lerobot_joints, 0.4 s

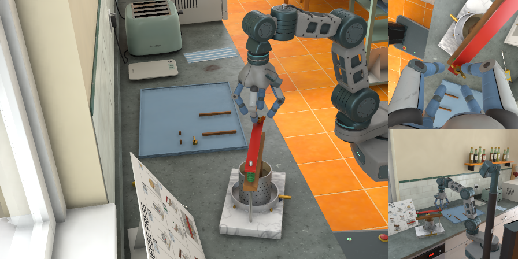R joints -28 5 7 77 -2 95 43, 530 215 1164, 0 0 -100, 95 -31 0, 56, tips 0 -38 158, 36 0 157, 0 37 158, -36 0 157. Torso joints 595. Base. Camera 664 1515 1927, 4 -85 -53, -100 -1 -6
{"j1.pos": -28.0, "j2.pos": 5.4, "j3.pos": 7.5, "j4.pos": 77.1, "j5.pos": -1.9, "j6.pos": 95.4, "j7.pos": 42.6, "grip.pos": 35, "thumb_x.pos": 0.0, "thumb_y.pos": -37.6, "thumb_z.pos": 157.6, "index_x.pos": 36.5, "index_y.pos": 0.0, "index_z.pos": 157.1, "middle_x.pos": 0.0, "middle_y.pos": 37.5, "middle_z.pos": 157.8, "ring_x.pos": -35.8, "ring_y.pos": 0.0, "ring_z.pos": 157.1, "t1.pos": 595.3, "forward.pos": 0.0, "left.pos": 0.0, "turn_left.pos": 0.0}

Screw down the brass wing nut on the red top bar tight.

{"j1.pos": -25.9, "j2.pos": 6.2, "j3.pos": 6.5, "j4.pos": 78.5, "j5.pos": -1.7, "j6.pos": 95.0, "j7.pos": 40.7, "grip.pos": 35, "thumb_x.pos": 0.0, "thumb_y.pos": -38.0, "thumb_z.pos": 157.5, "index_x.pos": 38.1, "index_y.pos": 0.0, "index_z.pos": 157.4, "middle_x.pos": 0.0, "middle_y.pos": 37.7, "middle_z.pos": 157.7, "ring_x.pos": -36.8, "ring_y.pos": 0.0, "ring_z.pos": 157.2, "t1.pos": 595.3, "forward.pos": 0.0, "left.pos": 0.0, "turn_left.pos": 0.0}
